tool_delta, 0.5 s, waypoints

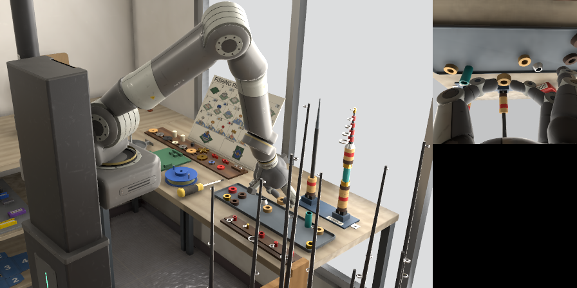R 218 787 1400, 32 89 34, -63 -7 77, 22, tips 0 -25 158, 30 109 169, 0 20 161, -30 109 169. Base. Camera 856, 1 39 92, 100 -1 0

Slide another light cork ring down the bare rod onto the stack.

R444506431500500500485t500505497i500490506m500491496r500489507 B500500500
